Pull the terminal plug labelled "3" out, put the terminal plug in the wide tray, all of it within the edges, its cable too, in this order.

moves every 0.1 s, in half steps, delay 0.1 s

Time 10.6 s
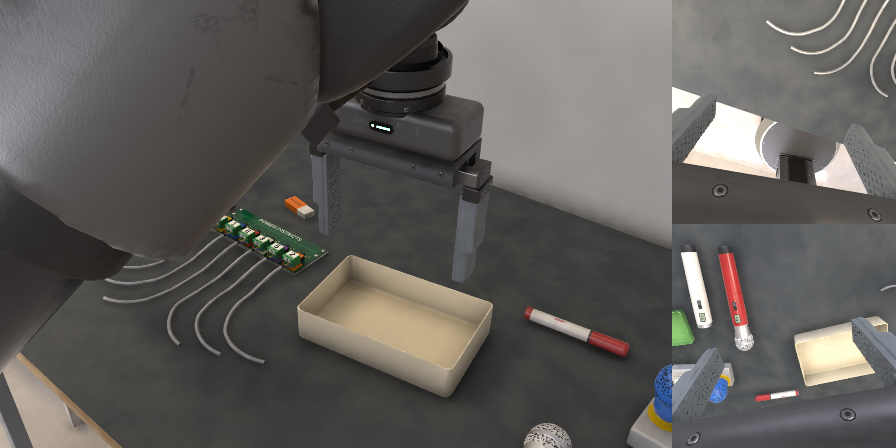C533 R515580361500600500416500554110e503504299 L406600449500600500584500446110e351519421

hold
R500504500 L500504500
R500514500e500514500 L500514500e500514500
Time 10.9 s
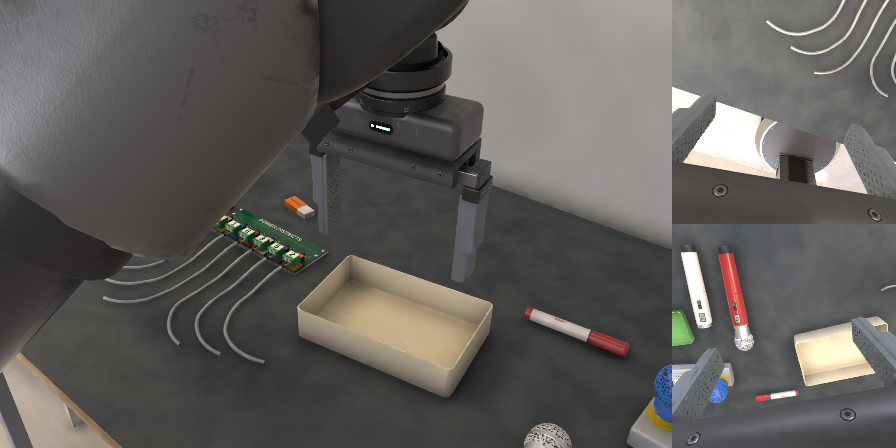C533 R515580361500600500416500554110e503504299 L406600449500600500584500446110e351519421

R500528500e500530500 L500528500e500530500
R500542500e500542500 L500542500e500542500
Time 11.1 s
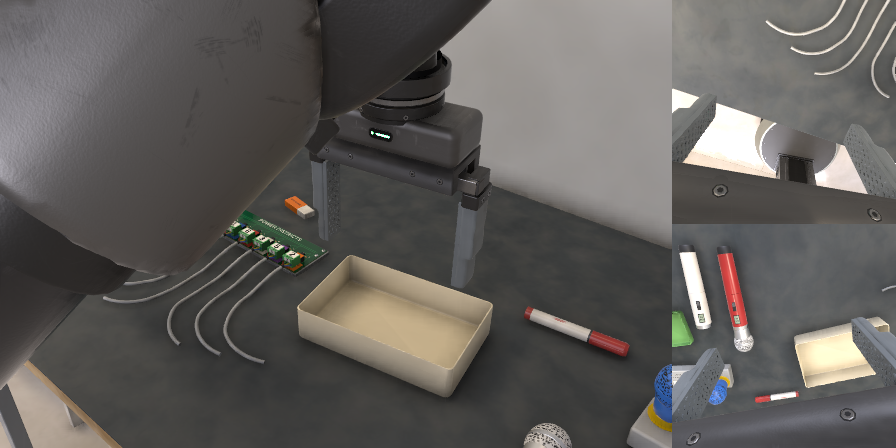C533 R515583361500600500416500554110e504507299 L406603449500600500584500446110e351522421

R500552500e504548499 L500552500e499548503
R500552500e504548499 L500552500e499548503
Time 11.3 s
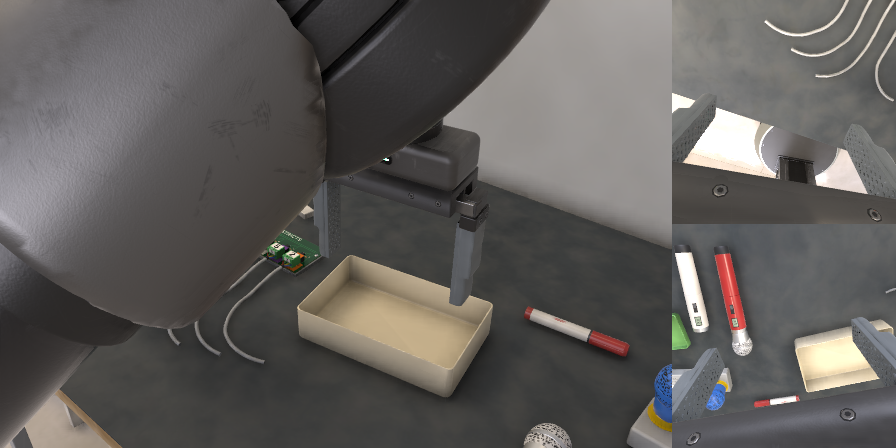C533 R515589361500600500416500554110e504512299 L406609449500600500584500446110e351527421

R500546500e503544501 L500546500e499544503
R499538498e500540500 L500538500e500540500
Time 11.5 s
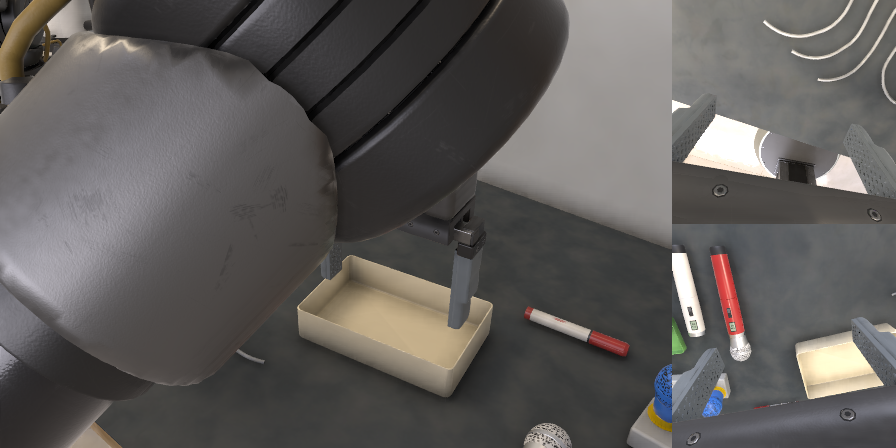C533 R515594362500600500416500554110e504517299 L406614449500600500584500446110e351532422

R499538498e499540498 L499538498e500540500
R498540501e500540500 L499540498e500540500
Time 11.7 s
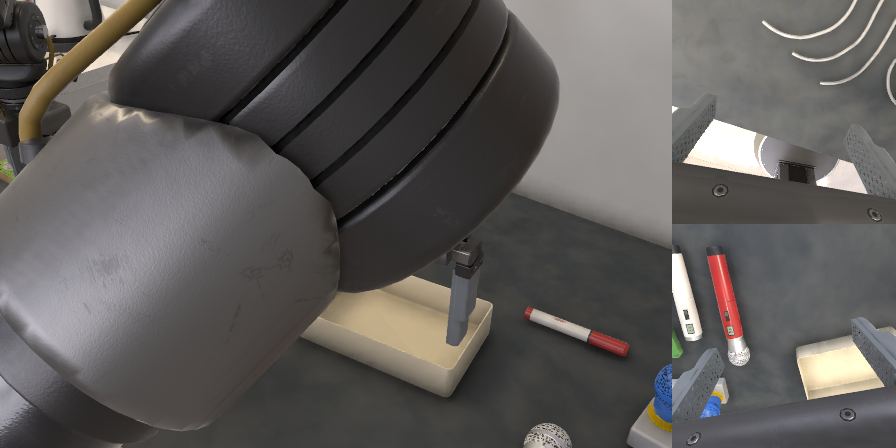C533 R515598361500600500416500554110e504521299 L406618449500600500584500446110e351536421

R500538500e498538501 L500538500e500538500
R500538500e498540501 L498540501e500540500
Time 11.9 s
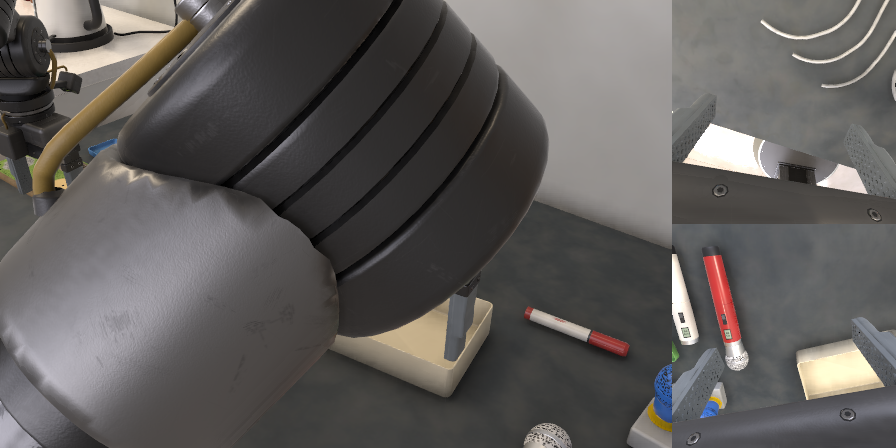C533 R515603361500600500416500554110e504526299 L406623449500600500584500446110e351541422

R500540500e500540500 L500540500e500540500
R500540500e500540500 L500538500e500540500
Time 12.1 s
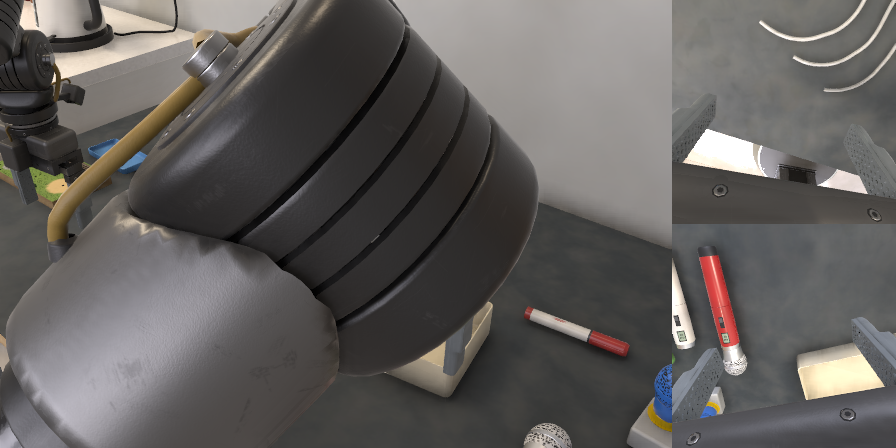C533 R515607361500600500416500554110e504530299 L406627449500600500584500446110e351545422

R500534500e497538499 L500534500e501536497
R500526500e493532500 L500526500e501532494
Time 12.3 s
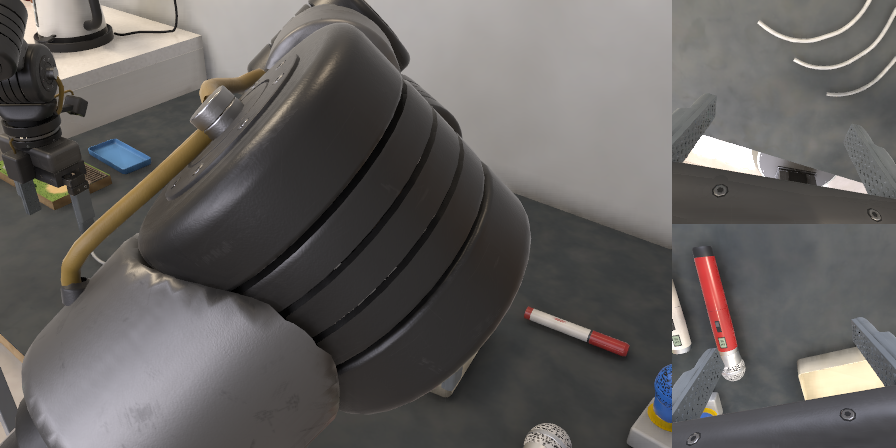C533 R515611361500600500416500554110e504534299 L406631449500600500584500446110e351549421

Re494518499 L500512500
hold
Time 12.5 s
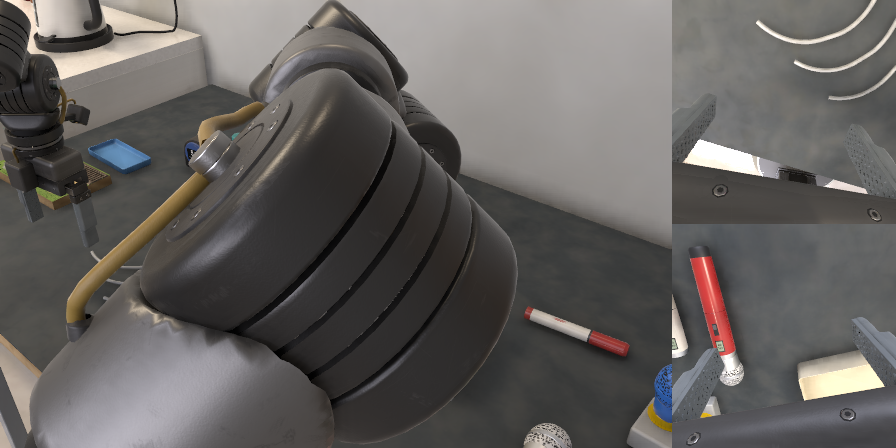C533 R515613362500600500416500554110e503537299 L406633449500600500584500446110e351551421

R499498498 L499500498
R499502498
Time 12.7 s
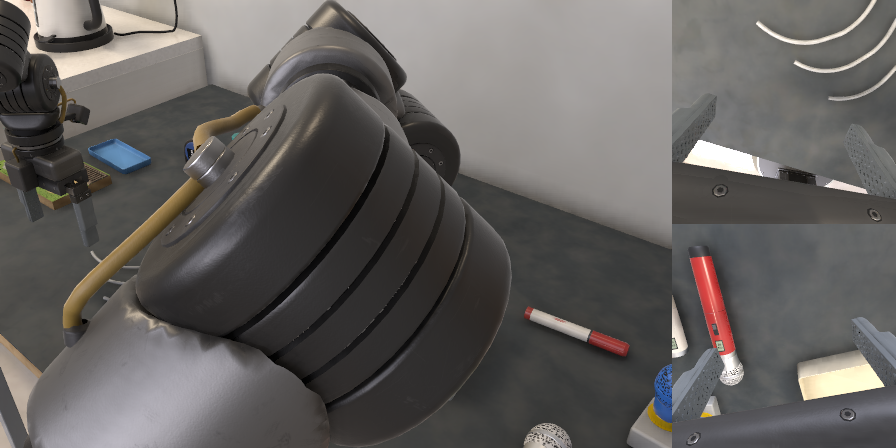C533 R515612361500600500416500554110e503536299 L406632449500600500584500446110e351551421

hold
R500502500500498500460
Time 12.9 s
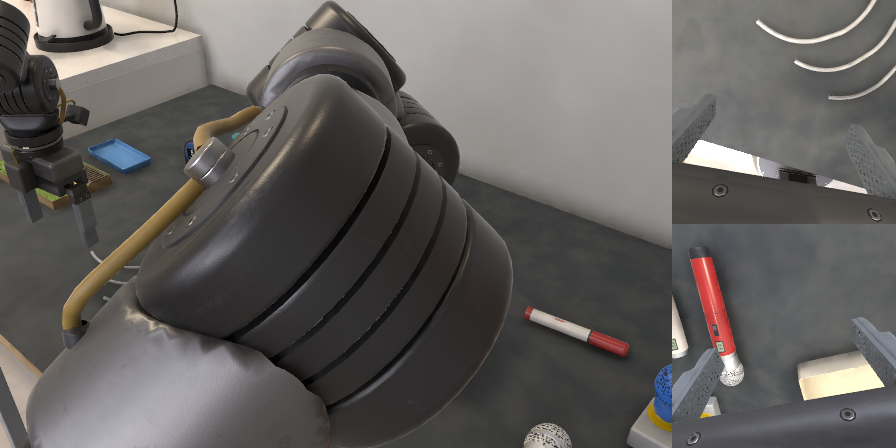C533 R515612361500600500416500554110e503536299 L406633449500600500584500446110e351551421

R500500500500478500460
R500500500500450500460
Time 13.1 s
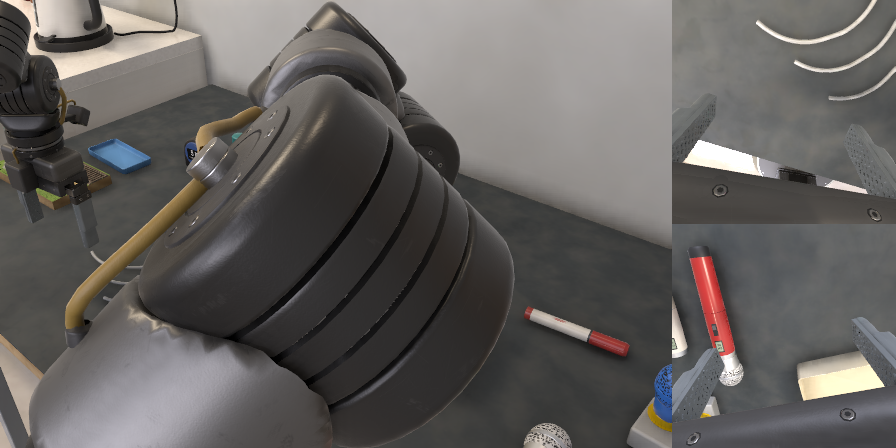C533 R515612361500600500413500549099e503536299 L406633449500600500584500446110e351551421

R500500500500422500460
R500500500500402500460
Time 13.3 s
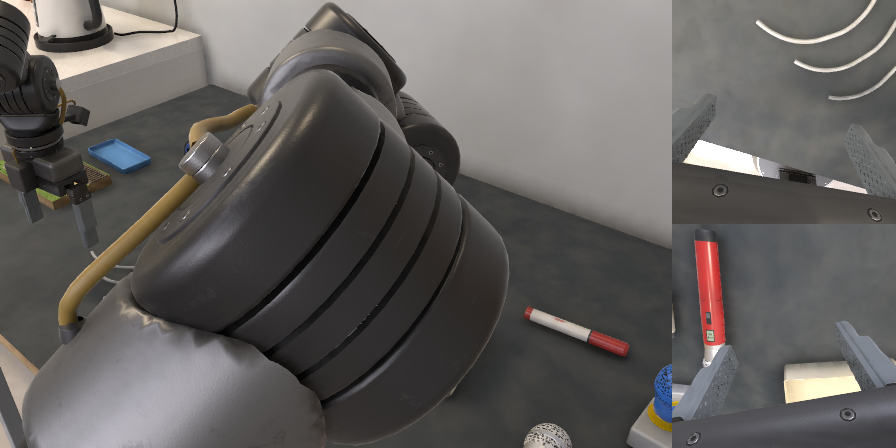C533 R515612361500600500403500523071e502536299 L406633449500600500584500446110e351551421

R500500500500394500460
R499500498500390500460e497496499
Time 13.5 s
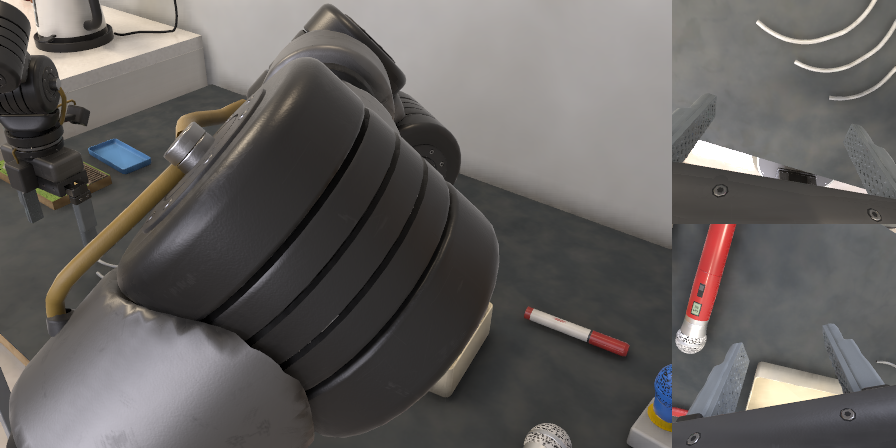C533 R515612362500600500401500483050e501534299 L406633449500600500584500446110e351551421

R499500498500390500472e502502499
R500500500500390500500
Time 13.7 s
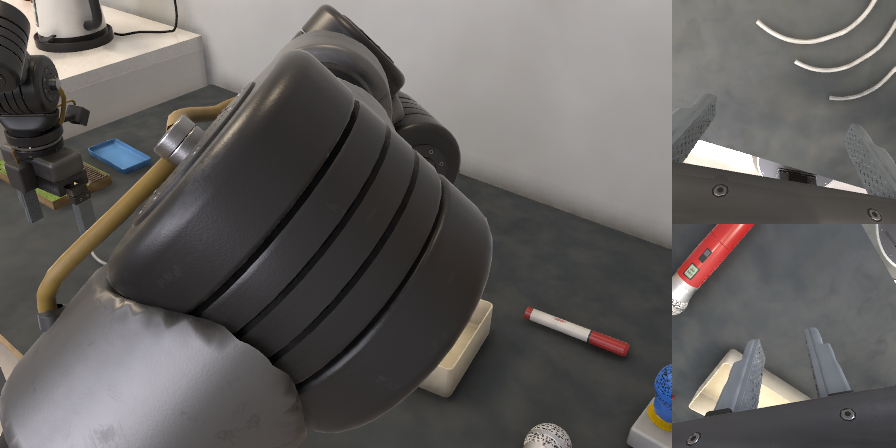C533 R515612361500600500416500446022e502534299 L406633449500600500584500446110e351551421

R500500500500396500500e501502502
R498498501502406499500
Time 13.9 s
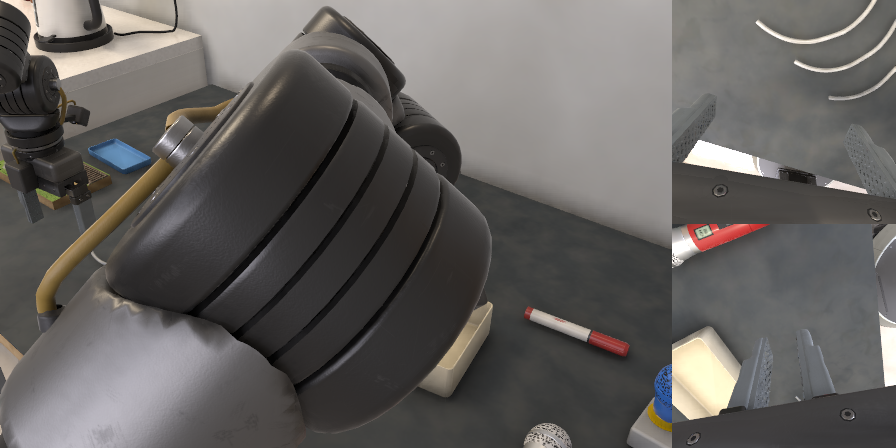C533 R515612361500600500443500417022e501534299 L406633449500600500584500446110e351551421

R493502512502430492500
R486508529503454483500e494500516
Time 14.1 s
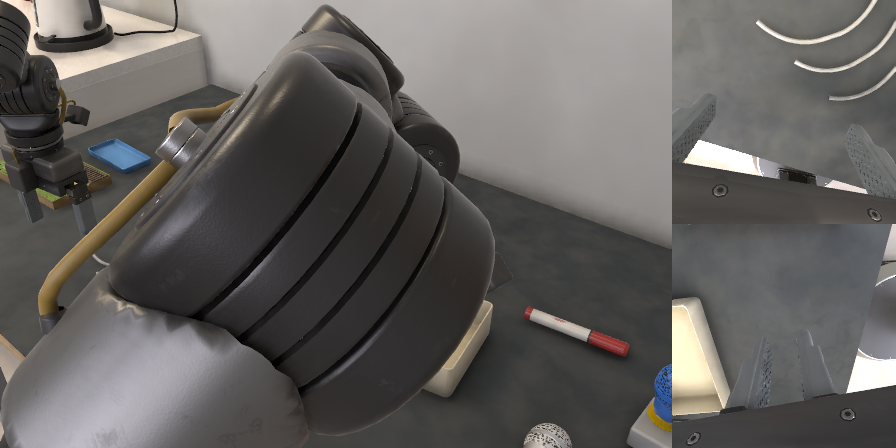C533 R515613362502600501469501405022e501534300 L406633449500600500584500446110e351551421

R470512552504468478500e489506534
R457518571506470477500e475502551
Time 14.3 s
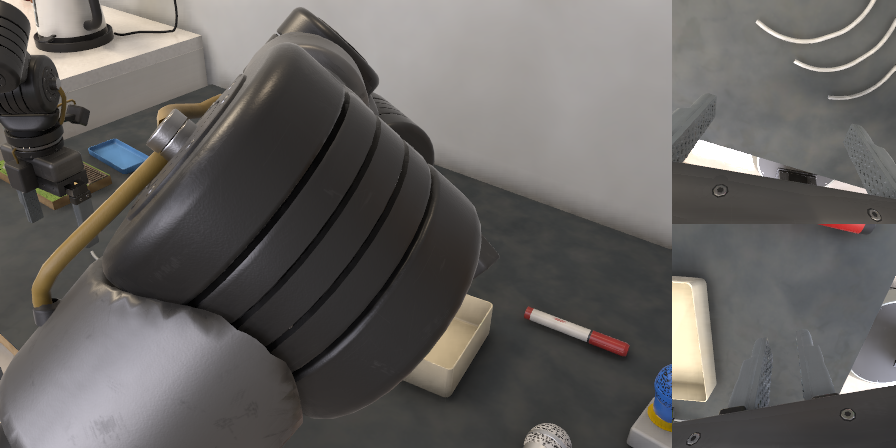C533 R512614367510599503481505402022e500535303 L406632449500600500584500446110e351551421

R447520582506470477500
R443522587509472477500
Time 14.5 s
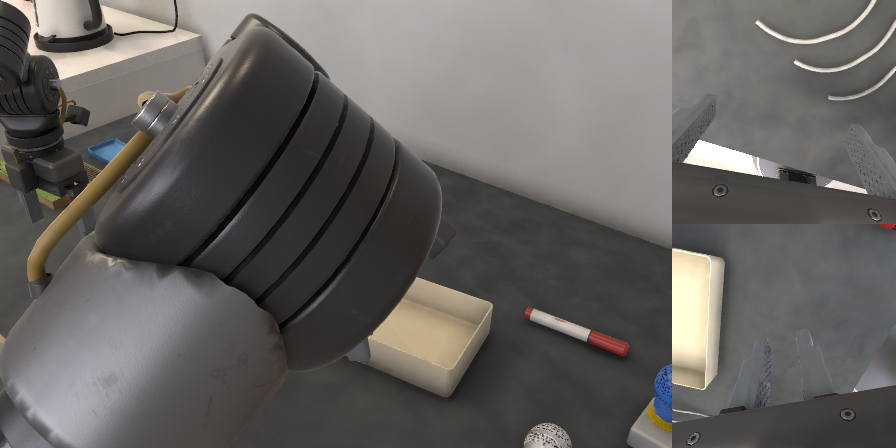C533 R506616376518598507493508401022e495534310 L406633449500600500584500446110e351551421

R443522590509472477500e463518574
R442522593507470478500
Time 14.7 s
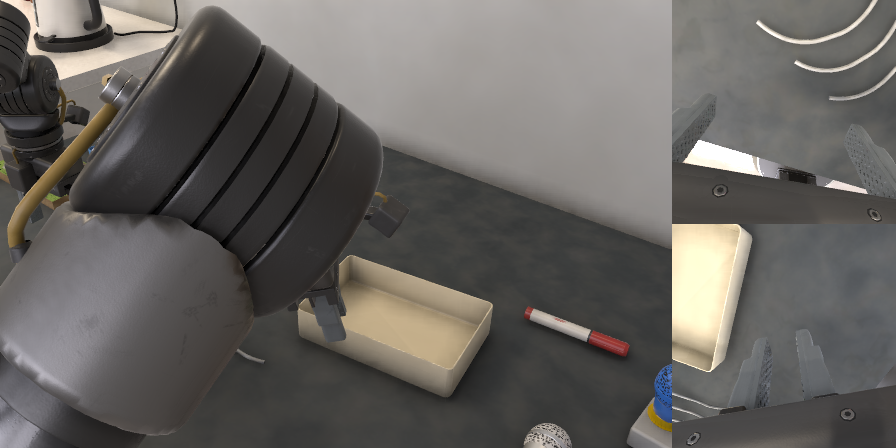C533 R500619386525596512504511401022e491536318 L406633449500600500584500446110e351551421

R442522593506470477500
R441522591507470475500
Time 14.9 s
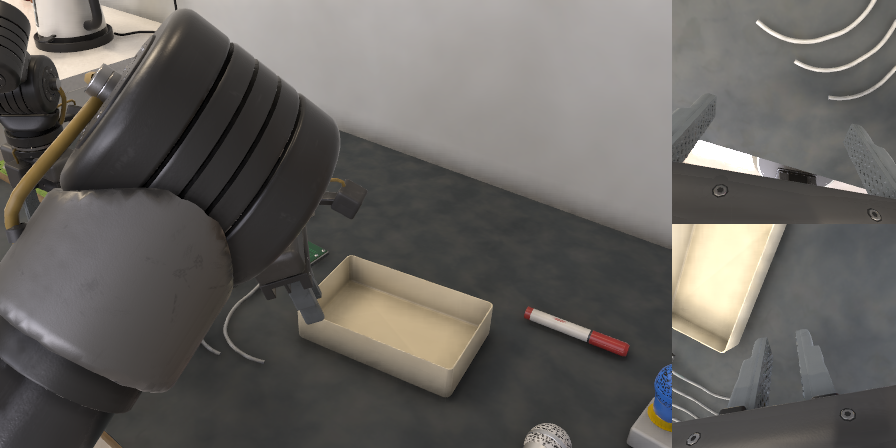C533 R494621396532593517516512402022e485538327 L406633449500600500584500446110e351551421

R440520590509470477500
R441520591507470478500
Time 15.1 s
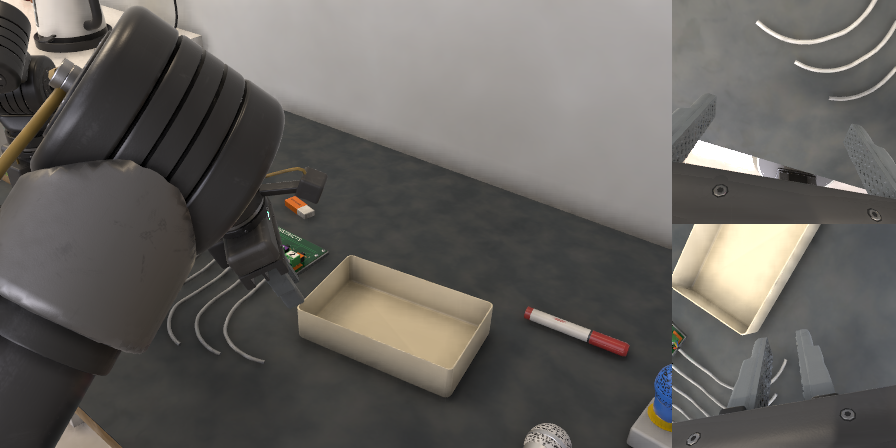C533 R487623406537590523528513405022e478540334 L406633449500600500584500446110e351551421

R442522593507470478500
R445522596509470477500
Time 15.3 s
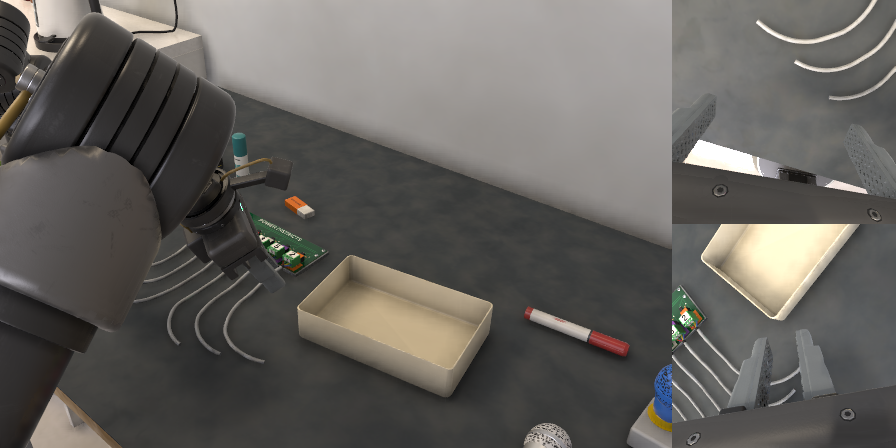C533 R481626415541586529539512409022e470543341 L406633449500600500584500446110e351551421

R449522598509470477500e441552560
R453524598507470475500e456572559
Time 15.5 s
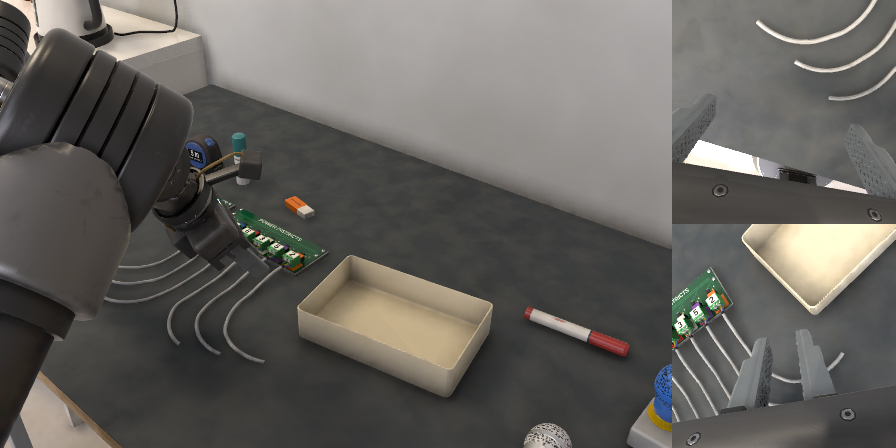C533 R475628426545582536550510414022e464548347 L406633449500600500584500446110e351551421

R461530599507470475500e464584557
R469532604509470477500e464588554
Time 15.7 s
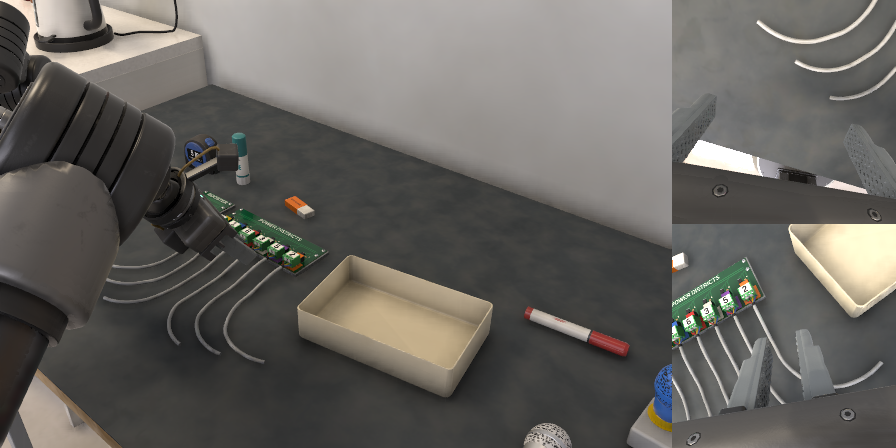C533 R470631437547577543560507421022e459558354 L406633449500600500584500446110e351551421

R476530599507472478500e466590545
R483528592506476481500e464590539
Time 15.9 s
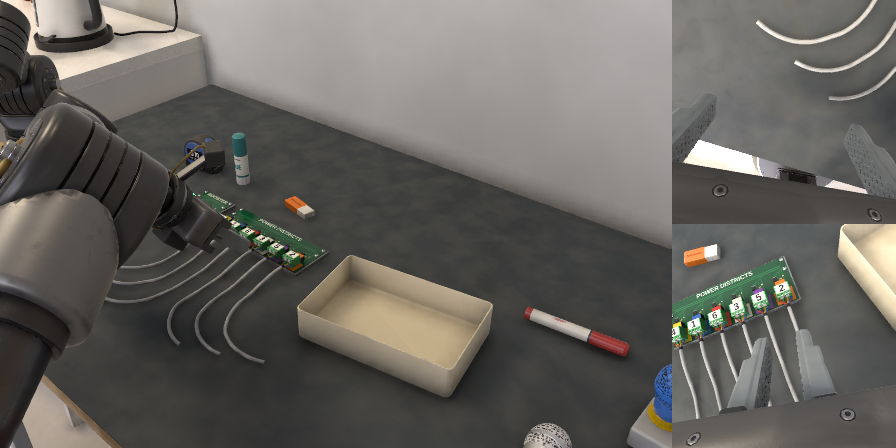C533 R467635448548572550569504428022e455567359 L406633449500600500584500446110e351551421

R491524572505482487500e472576529
R498516550505488489500e480552516
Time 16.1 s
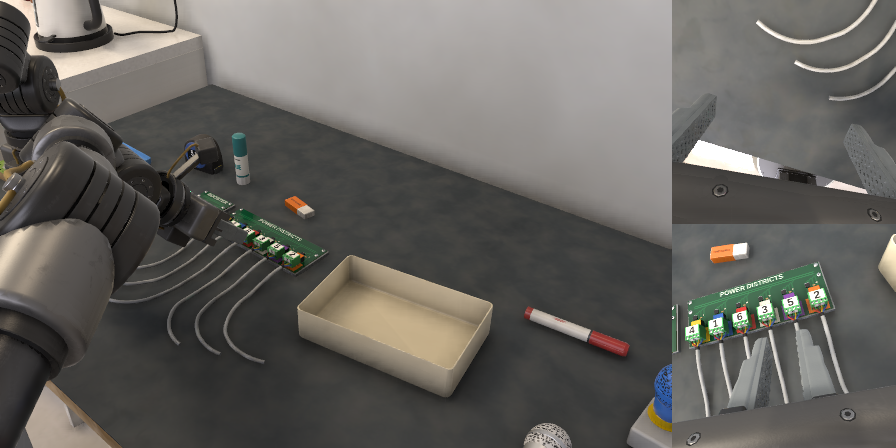C533 R466638456548569554574501433022e451576362 L406633449500600500584500446110e351551421

R503508525e491530508
R503502508e500510500
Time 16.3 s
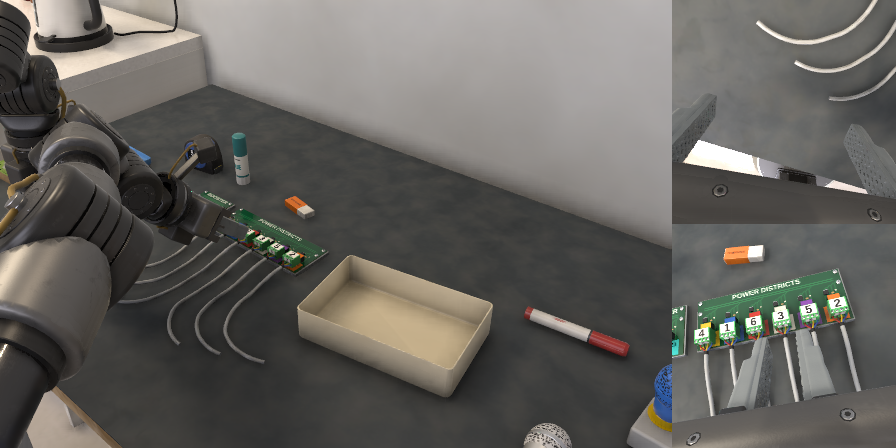C533 R466639459549567556576500435022e449580363 L406633449500600500584500446110e351551421

hold
hold
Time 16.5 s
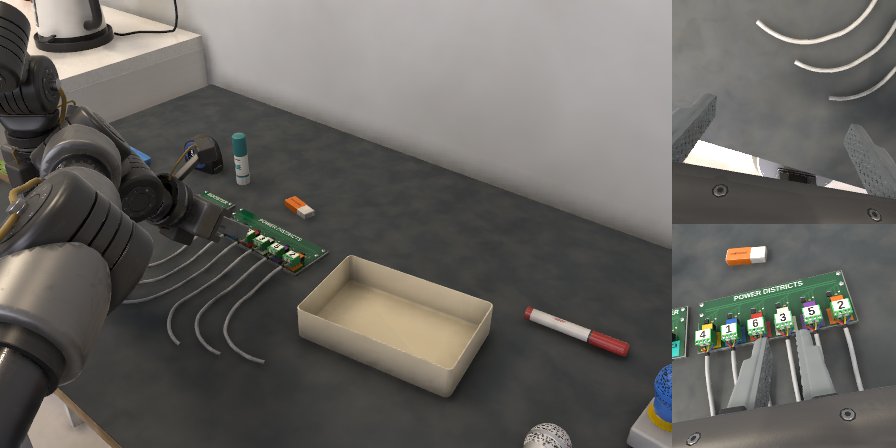C533 R466639459549567556576500435022e450580363 L406633449500600500584500446110e351551421

hold
hold
R506514508
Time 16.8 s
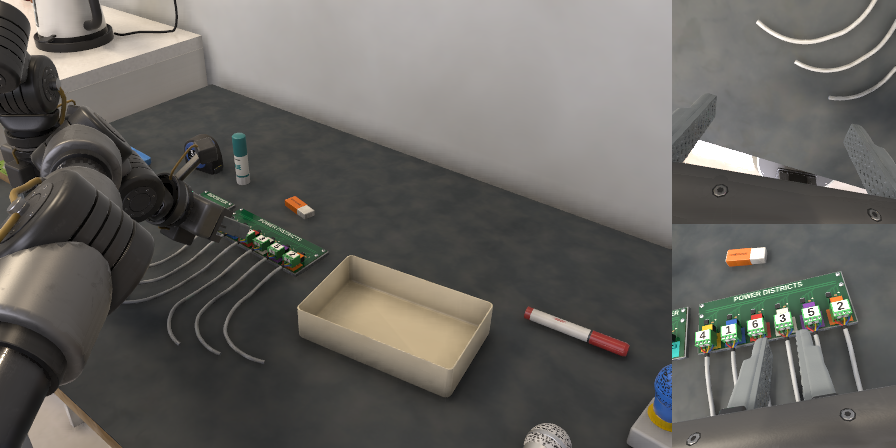C533 R466639459549567556576500435022e450580363 L406633449500600500584500446110e351551421

R511528516
R514536524e480554509
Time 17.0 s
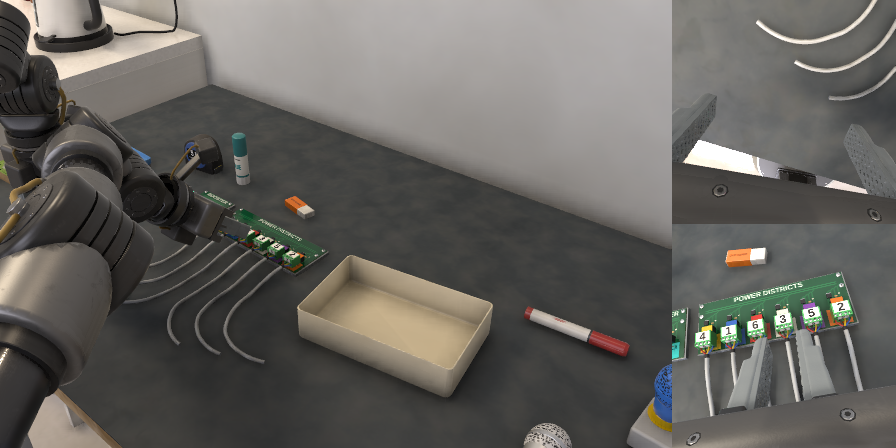C533 R467641460549567556576500435022e448583364 L406632449500600500584500446110e351551421

R516534530e480572509
R518532526502500499500e485570506
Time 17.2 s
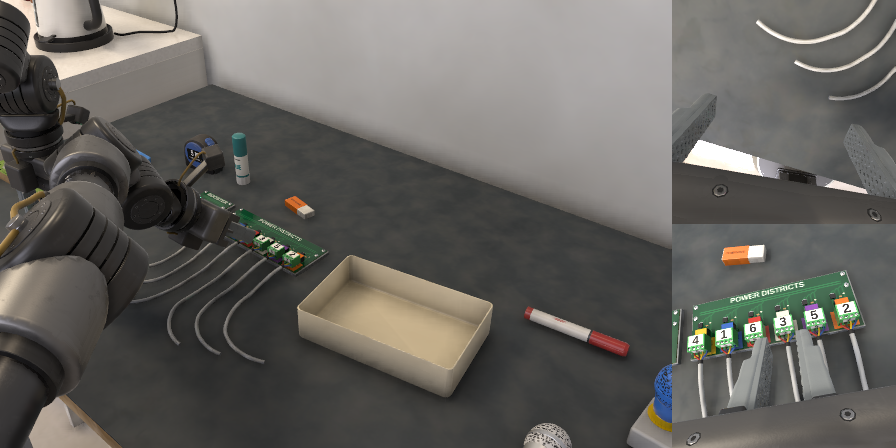C533 R468644464548567557576500435022e445591365 L406633449500600500584500446110e351551421

R525532515e497550502
R516522516e501534502
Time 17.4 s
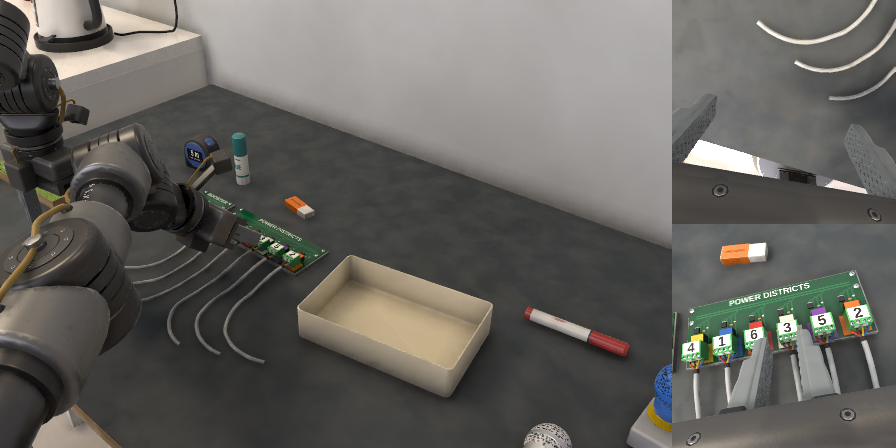C533 R470648466549567556576500435022e445596365 L406633449500600500584500446110e351551421

R516514513500500500500e504522499
R513516513e504520499
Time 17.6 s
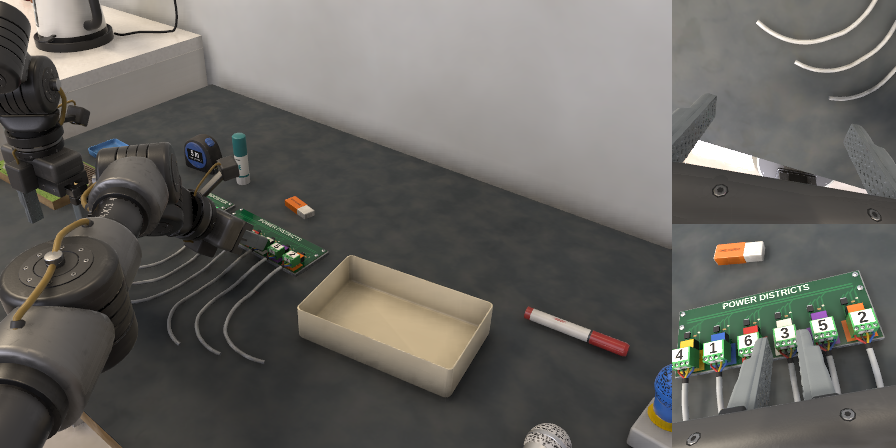C533 R472649467549567556576500434022e445598365 L406632449500600500584500446110e351551421

R517522515e502518499
Re504512499 L503504505
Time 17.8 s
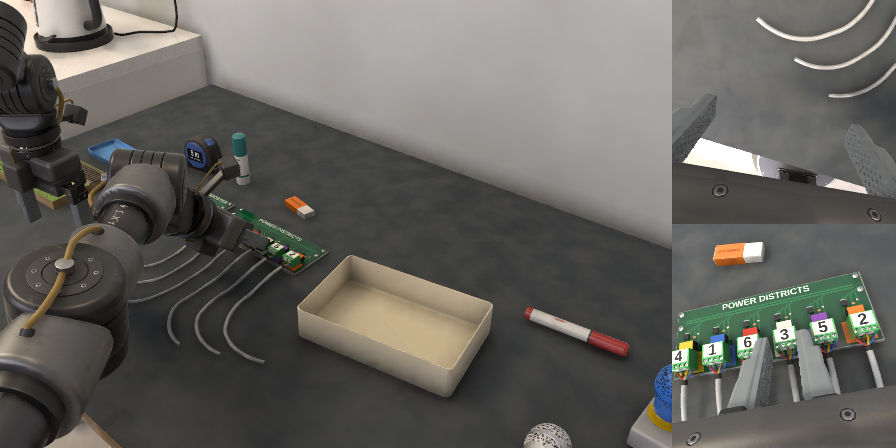C533 R473651468549567556575500434022e445600365 L405632449500600500584500446110e351551421

hold
hold
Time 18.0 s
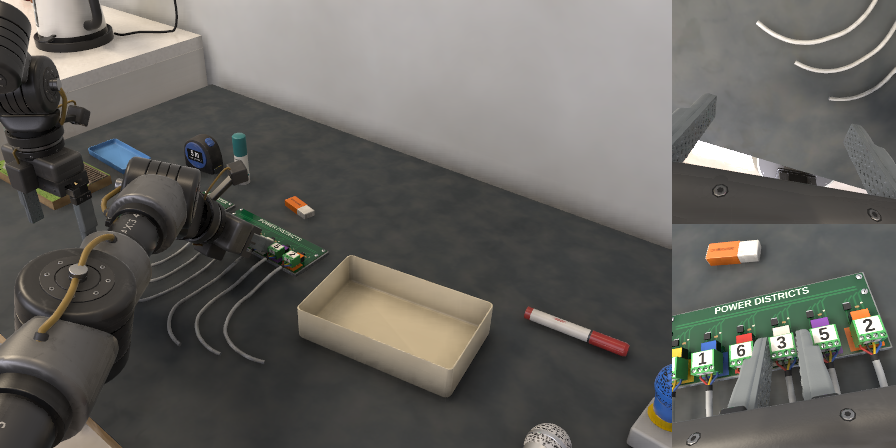C533 R474652469549567556575500434022e445601365 L406633449500600500584500446110e351551421

R498498501
R499500503500500500478 L500500500
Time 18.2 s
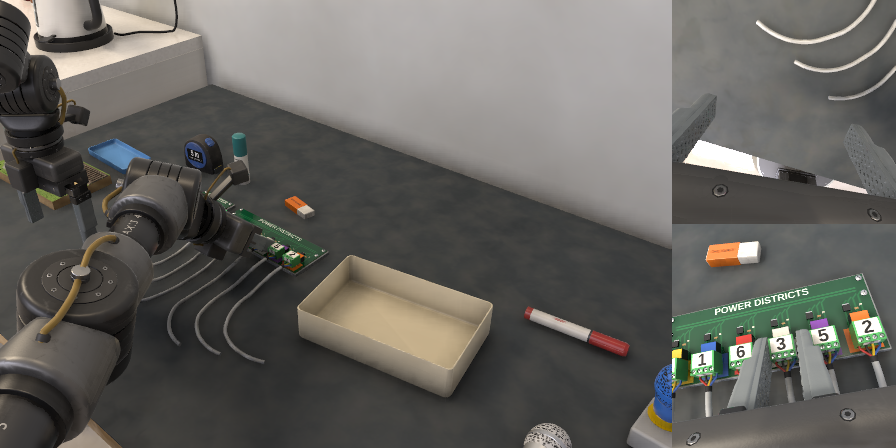C533 R474652469549567556576500435022e445601365 L406632449500600500584500446110e351551421

hold
hold
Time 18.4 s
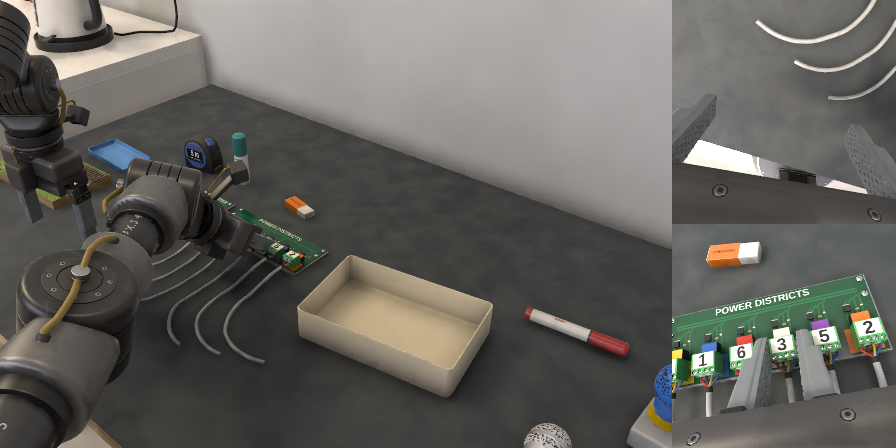C533 R474652469549567556576500434020e444601365 L406633449500600500584500446110e351551421

hold
R499498498
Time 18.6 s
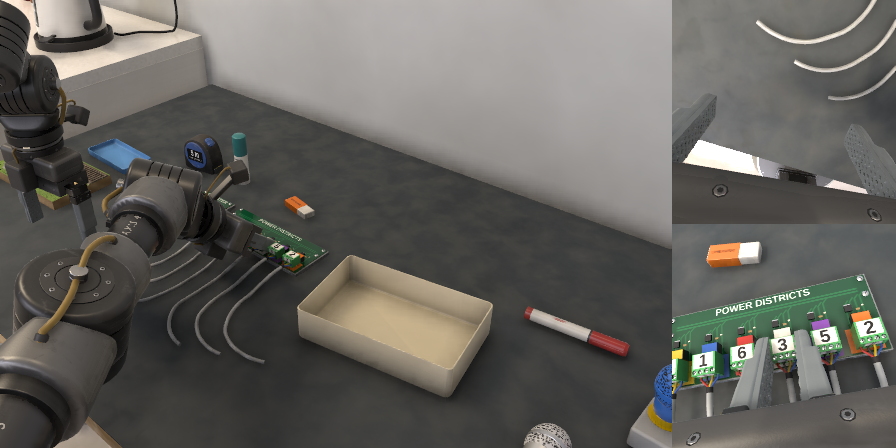C533 R474652469549567556576500434020e444601365 L406633449500600500584500446110e351551421

R499492498e511498498
R499484498e516496499
